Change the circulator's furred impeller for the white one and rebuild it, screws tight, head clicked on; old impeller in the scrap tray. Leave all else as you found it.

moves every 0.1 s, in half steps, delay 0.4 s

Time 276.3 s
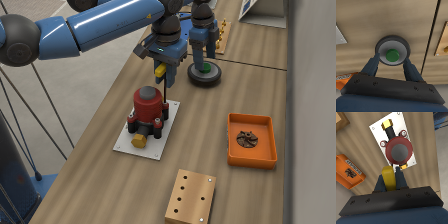C544 R500644423499600500418500558022e428591388 L532664472513599491556500583066e445605468

R502504501498610499500
R502504501498610499500
R503504499499608497500
R503504499501608498500
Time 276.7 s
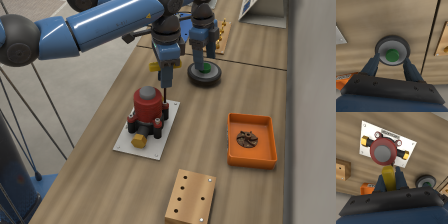C544 R499644424500600500486500599022e428591388 L532664472513599491556500583066e445605468

R503504499500610500500
R503504499498610499500
R501504498498610499500
R501504498498608499500
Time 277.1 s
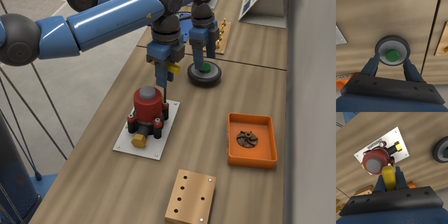C544 R500645424499600500563500578022e428591388 L532664472513599491556500583066e445605468

R501502498498608499500
R501502498498610499500
R501502498498610499500
R501500498498600499500
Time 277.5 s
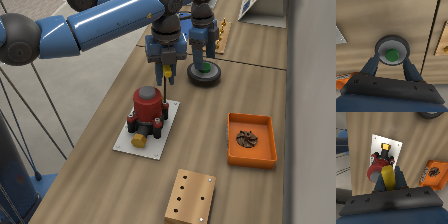C544 R500645424499600500600501507022e429591388 L532664472513599491556500583066e445605468

R501492498498560499500
R501486498500510500500
R501484498500454500500
R498492499498412499500
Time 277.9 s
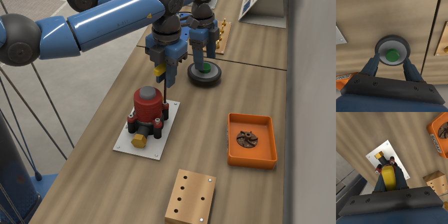C544 R500645424500600500580500440022e429591388 L532664472513599491556500583066e445605468

R497500501500396500500
R497500501500394500500
R500498500500394500500
R499498502500394500500
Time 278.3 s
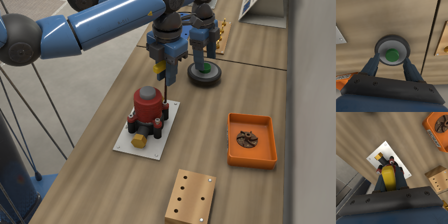C544 R500643424500600500579500439022e429591388 L532664472513599491556500583066e445605468

R500498500500394500500
R498500499500392500500
R497500498500392500500
R498500499500394500500
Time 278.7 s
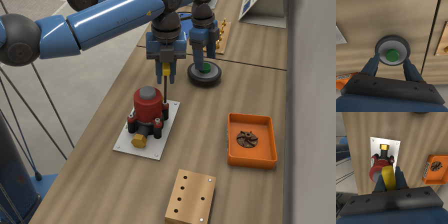C544 R500643424500600500600500505022e428591388 L532664472513599491556500583066e445605468

R498498499499394502500
R498498499499394502500
R500500500500392500500
R500500500500392500500
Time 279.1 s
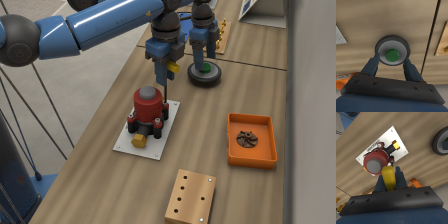C544 R500643424500600500557500582022e428591388 L532664472513599491556500583066e445605468

R501498498500394500500
R499498497500394500500
R500498500500394500500
R500500500500394500500
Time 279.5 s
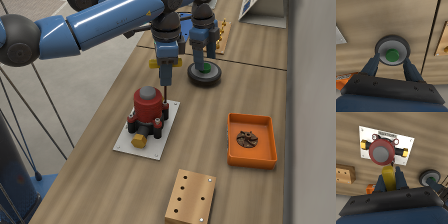C544 R500643424500600500489500599022e428591388 L532664472513599491556500583066e445605468

R500500500500392500500
R501500498500392500500
R500498500500394500500
R500498500500394500500
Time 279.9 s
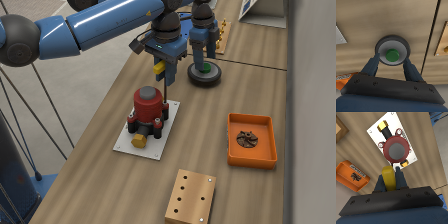C544 R500643423500600500415500553022e428591388 L532664472513599491556500583066e445605468

R500498500500392500500
R502500501500394500500
R502500501500394500500
R500498500500400500500
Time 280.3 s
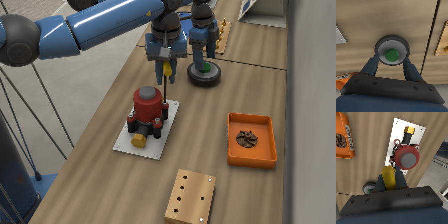C544 R500643423500600500403500474022e428591388 L532664472513599491556500583066e445605468

R500500500500438500500
R500502500
R500508500
R498514499500500500500
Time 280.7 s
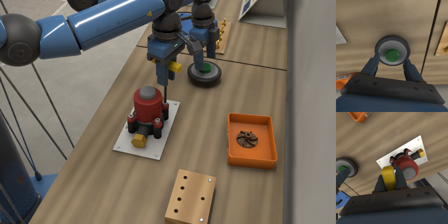C544 R500643423500600500452500412022e429591388 L532664472513599491556500583066e445605468

hold
R500504500
hold
hold
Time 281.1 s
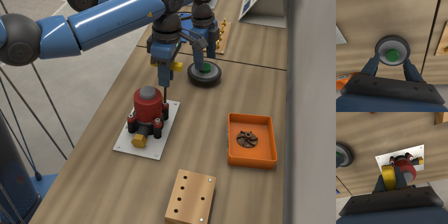C544 R500644423500600500468500405022e429591388 L532664472513599491556500583066e445605468

R501504498500544500500
R499504497500588500500
R499504497500604500500
R498504499500606500500
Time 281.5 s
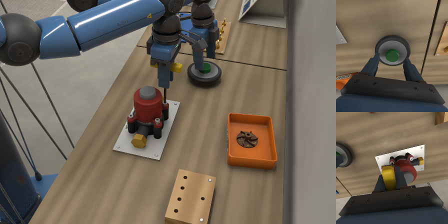C544 R500645424500600500469500405022e429590388 L532664472513599491556500583066e445605468

R500504500500608500500
R500504500500608500500
R500504500500606500500
R500504500500606500500
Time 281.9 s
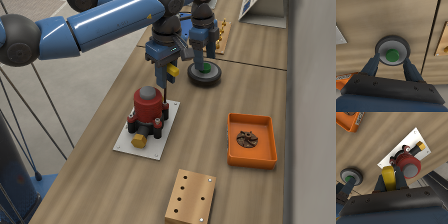C544 R500645423500600500426500433022e429591388 L532664472513599491556500583066e445605468

R500504500500606500500
R500504500498606499500
R500504500498608499500
R500504500501608498500
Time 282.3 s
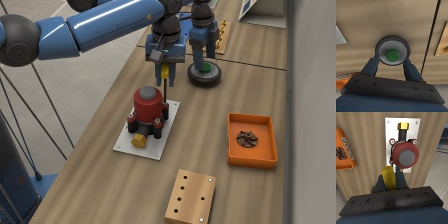C544 R500645423500600500401500516022e428591388 L532664472513599491556500583066e445605468

R500504500501606498500
R502504501500606500500
R502504501500608500500
R502504501498608499500
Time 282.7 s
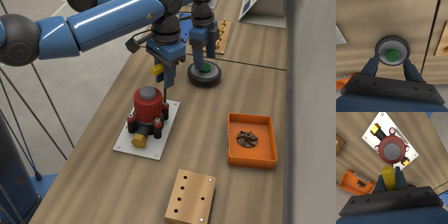C544 R499645423500600500443500582022e428591388 L532664472513599491556500583066e445605468

R503504499499606497500
R503504499499606497500
R503504499498608499500
R503504499498608499500
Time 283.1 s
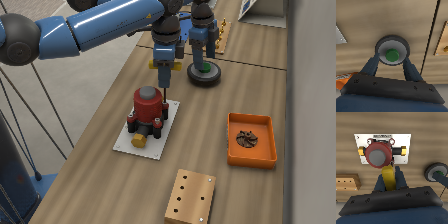C544 R499645424499600500519500598022e429591388 L532664472513599491556500583066e445605468

R503504499498608499500
R501504498498608499500
R501504498498608499500
R501504498498608499500
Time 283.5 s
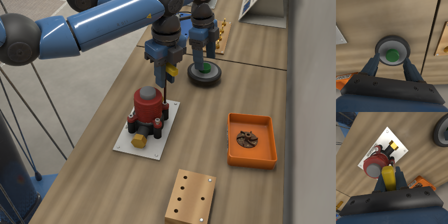C544 R500645424499600500583501555022e429591388 L532664472513599491556500583066e445605468

R501504498498610499500
R501504498498604499500
R501504498500566500500
R501504498499528502500
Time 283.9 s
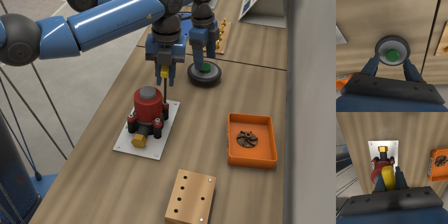C544 R500645424500600500598500480022e429591388 L532664472513599491556500583066e445605468

hold
hold
R501502498498496499500
R501500498498490499500
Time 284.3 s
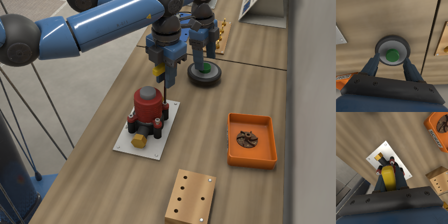C544 R500645424500600501573500431022e428591388 L532664472513599491556500583066e445605468

R501492498500492500500
R501484498500488500500
R500478500498454499500
R496476502498414499500
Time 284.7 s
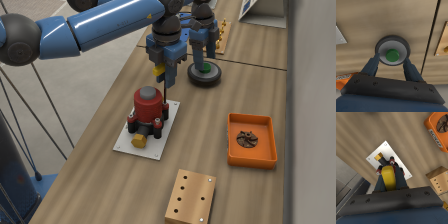C544 R500645424500600500574500433022e429591388 L532664472513599491556500583066e445605468

R494482506500394500500
R495494509502390501500
R492500514500390500500
R488500516500390500500
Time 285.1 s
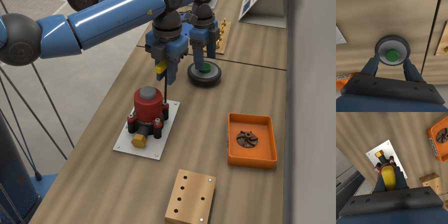C544 R500642424500600500585500447022e429590388 L532664472513599491556500583066e445605468

R486500517500390500500
R481498517500392500500
R477498517499392502500
R473500515499390502500
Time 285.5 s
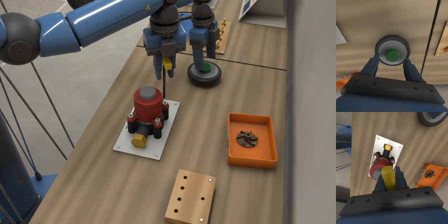C544 R499640426500600500593500536022e428591389 L532664472513599491556500583066e445605468

R471500511502390501500
R468500507502390501500
R469500501500390500500
R471498497500390500500
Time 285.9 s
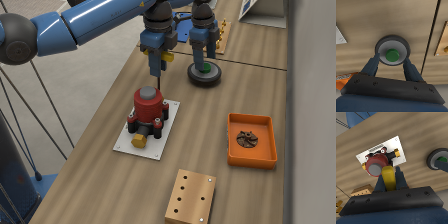C544 R494640430500600499537501593022e426592390 L532664472513599491556500583066e445605468

R473498494500392500500
R477500491500390500500
R481500489500390500500
R486498492500390500500
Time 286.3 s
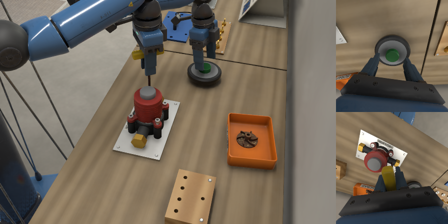C544 R488640431500600500455500589022e421595390 L532664472513599491556500583066e445605468

R491500492500390500500
R494500494500390500500
R498502499500392500500
R500504500500392500500
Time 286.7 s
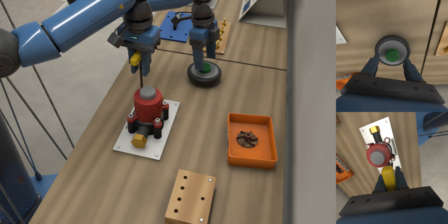C544 R483640429500600500404500527022e417597387 L532664472513599491556500583066e445605468

R502504501500390500500
R502504501500390500500
R499504502500390500500
R499504502500398500500
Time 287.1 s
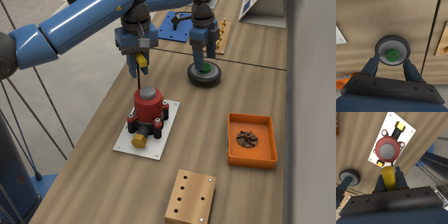C544 R482641428500600500415500447022e416598387 L532664472513599491556500583066e445605468

R500502500500436500500
R500502500501478498500
R500508500
R498514499500500500500
